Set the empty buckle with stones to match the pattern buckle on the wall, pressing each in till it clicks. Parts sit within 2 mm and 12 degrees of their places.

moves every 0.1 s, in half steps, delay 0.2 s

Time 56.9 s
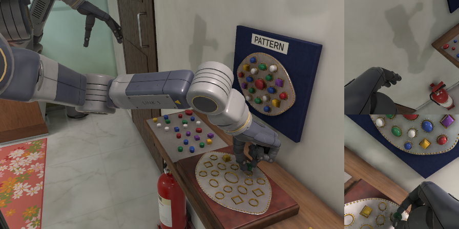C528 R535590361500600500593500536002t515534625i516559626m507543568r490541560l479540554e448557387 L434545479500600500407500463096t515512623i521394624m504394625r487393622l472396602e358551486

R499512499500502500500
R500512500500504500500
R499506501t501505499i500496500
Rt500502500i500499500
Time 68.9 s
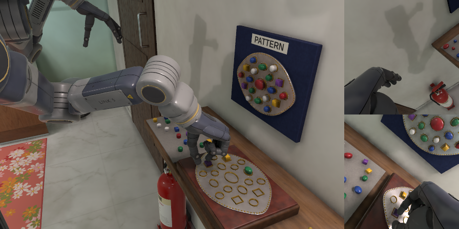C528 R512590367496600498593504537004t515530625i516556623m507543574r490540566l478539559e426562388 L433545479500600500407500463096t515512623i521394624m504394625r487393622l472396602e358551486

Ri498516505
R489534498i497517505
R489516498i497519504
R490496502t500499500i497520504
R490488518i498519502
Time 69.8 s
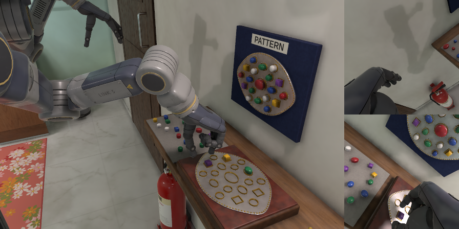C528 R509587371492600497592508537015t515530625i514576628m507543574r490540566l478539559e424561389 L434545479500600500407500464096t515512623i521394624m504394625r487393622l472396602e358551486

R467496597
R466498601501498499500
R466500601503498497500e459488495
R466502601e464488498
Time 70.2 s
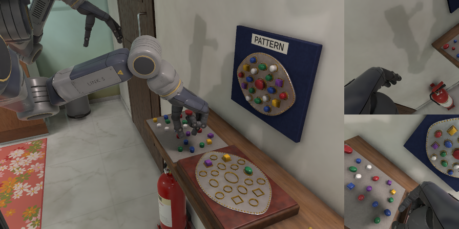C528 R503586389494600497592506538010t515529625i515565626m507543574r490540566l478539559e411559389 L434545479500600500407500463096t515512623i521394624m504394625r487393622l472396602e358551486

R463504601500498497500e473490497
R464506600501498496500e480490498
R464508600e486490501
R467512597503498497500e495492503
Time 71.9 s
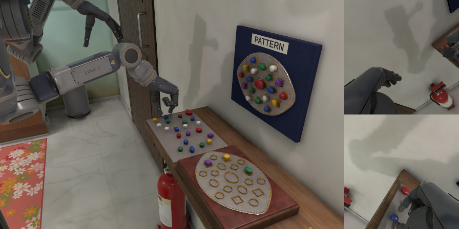C528 R487596439500600500591500541009t515529625i515565626m507543574r490540566l478539559e399558385 L434545479500600500407500463096t515512623i521394624m504394625r487393622l472396602e358551486

hold
R497502500
Rt500504500i501495500
Rt500505500
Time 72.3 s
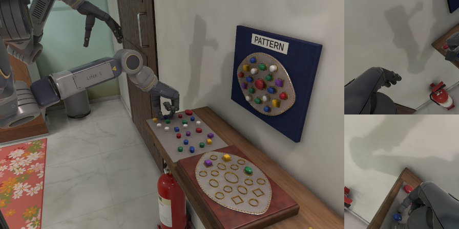C528 R488600440500600500591499542009t515529625i515564626m507543574r490540566l478539559e400560384 L434545479500600500407500463096t515512623i521394624m504394625r487393622l472396602e358551486

Rt500505500i501494500
Rt500505500i501494500
Rt500503499i500496499
Rt500507497i501492497m500500498r500500498l501500498
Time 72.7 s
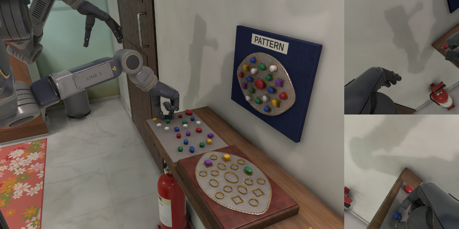C528 R488599440500600501591499542004t515533625i516561626m507543574r490540566l478539559e399560384 L434545479500600500407500463096t515512623i521394624m504394625r487393622l472396602e358551486

R497502500m500500497r500500497
R497490500t500509498i501491498m500500497l501500497e503486511
R500474497i501492498m500500497r500500497
R505460486500502500500t501508498m500500497r500500497l500500498
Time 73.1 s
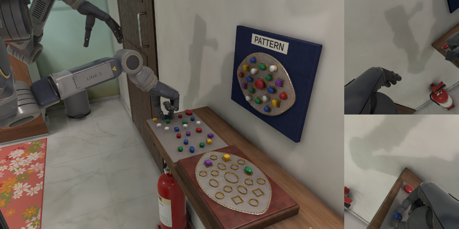C528 R488600440500600500591499542002t515534624i516559625m507543572r490540564l479539558e399560384 L434545479500600500407500463096t515512623i521394624m504394625r487393622l472396602e358551486

R512456468m500500497r500500497l500500498
R522460445
R533468425m500500497r500501497l500501498
R539480411500502500500e520500510
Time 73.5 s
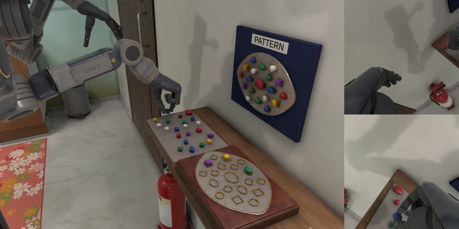C528 R489592436500600500591500541002t515534624i516559626m507544569r490540561l479539555e399557386 L434545479500600500407500463096t515512623i521394624m504394625r487393622l472396602e358551486

R541486406e528500511
R541490406m500501498r499501499l500501499e536504511
R541494406497502500500e544508510
R543498404e553508510
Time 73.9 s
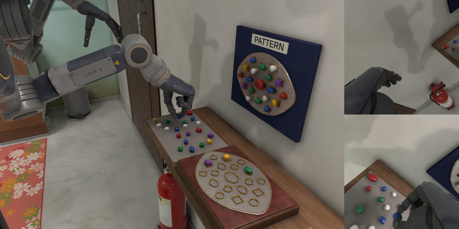C528 R499586414500600501592500540002t515534624i516559626m507544566r490541558l479540553e402557387 L434545479500600500407500464096t515512623i521394624m504394625r487393622l472396602e358551486

R543498404500502500500e559508509
R543500404e566508508
R541502406500502500500e573508506
R540504410e575506503
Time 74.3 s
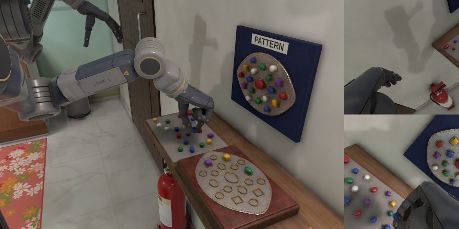C528 R509586393500600500592500539002t515534624i516559626m507545565r490542558l478541553e412559388 L434545479500600500407500463096t515512623i521394624m504394625r487393622l472396602e358551486

R536506417499502499500e572506497
R530508430e562506494
R522510445500502500500
R512514465500502500500
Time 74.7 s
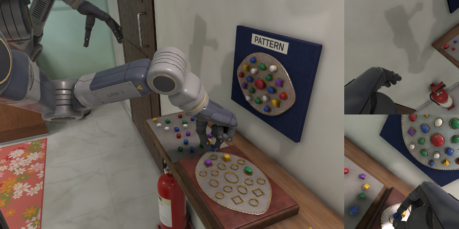C528 R517587375500600500593500538002t515534624i516559626m507545565r490542558l478541553e426561389 L434545479500600500407500464096t515512623i521394624m504394625r487393622l472396602e358551486

R506516481
R501510493
hold
hold
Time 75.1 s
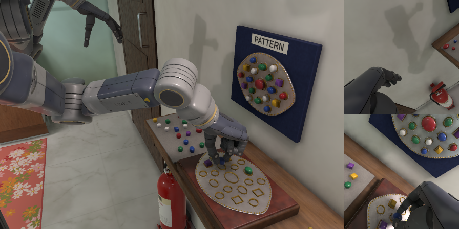C528 R521590366500600500593500537002t515534624i516559626m507545565r490542558l478541553e433563387 L434545479500600500407500463096t515512623i521394624m504394625r487393622l472396602e358551486

R497504503
R497508503
R497510500
R497508500t500506499i501494498
Rt500502499i500498499
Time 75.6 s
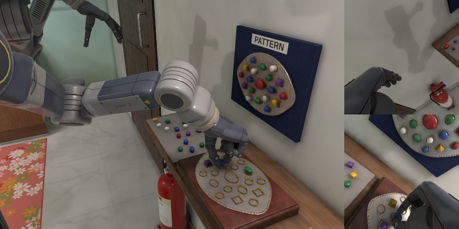C528 R522591366500600500593500537002t515534624i516559626m507545565r490542558l478541553e433563386 L434545479500600500407500463096t515512623i521394624m504394625r487393622l472396602e358551486

Rt500499500i500501500
Rt500498500i500502500
Rt500497500i499503500
Rt500496500i499504500
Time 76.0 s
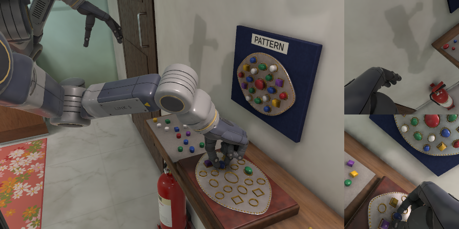C528 R522592366500600500593500537003t515533624i516559626m507545565r490542558l478541553e432564386 L434545479500600500407500463096t515512623i521394624m504394625r487393622l472396602e358551486

Rt500497500i499504500m500500501r500500501l500500501
R497500500t500499500m500500502r500500502l500499503
Ri500501500m500497505r501497504l500499504
Rm500498505l500500503
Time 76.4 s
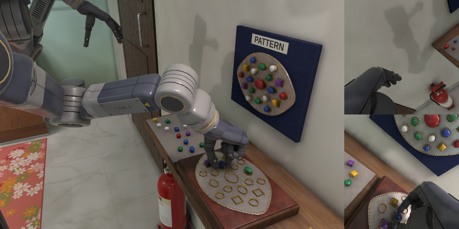C528 R522592366500600500593500537010t515529625i515563626m507545565r490542558l478541553e432564386 L434545479500600500407500463096t515512623i521394624m504394625r487393622l472396602e358551486

Rm500500503r500498503l500500502
Rm499500502r500500502l500500502
Rm499500502r500502504l501499503
R496498502r500500502l501500501
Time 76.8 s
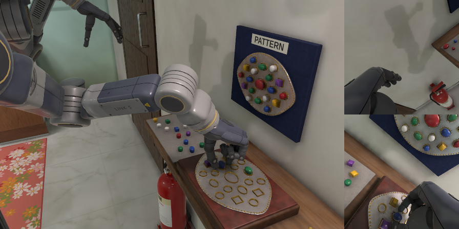C528 R522592366500600500593500537009t515529624i515564626m507542569r491539562l478540557e432564386 L434545479500600500407500463096t515512623i521394624m504394625r487393622l472396602e358551486

R496488502m500500502r500500502l501499501
R496478502m500500502r500500501
R489478498497498506500
R480484493495500512500m500501502
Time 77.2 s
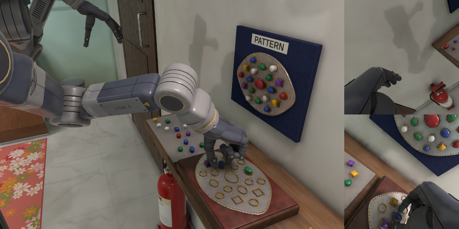C528 R521591366500600500593500537009t515529624i515565626m506542572r490539565l479540559e432564386 L434545479500600500407500463096t515512623i521394624m504394625r487393622l472396602e358551486

R481492494496500510500
R487498496498500509500
R493504499
R496508502
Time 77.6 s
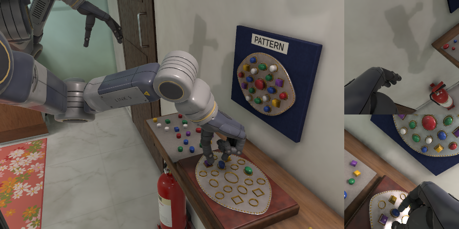C528 R519588365495600498593506537009t515529624i515564626m506543573r491540566l479539559e435562387 L434545479500600500407500463096t515512623i521394624m504394625r487393622l472396602e358551486

R497514503e500500500
R497518500
R496526499
R496532499i500501500
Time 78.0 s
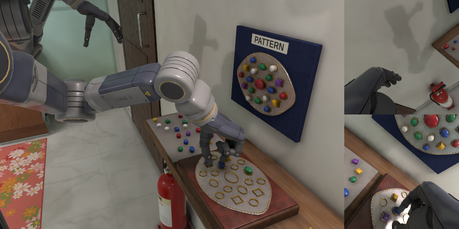C528 R518589365492600497593508537009t515529624i515564626m506543574r491540566l479539559e435561388 L434545479500600500407500464096t515512623i521394624m504394625r487393622l472396602e358551486

R496536499
R493540499i499504501
Ri499506502
Ri499508503
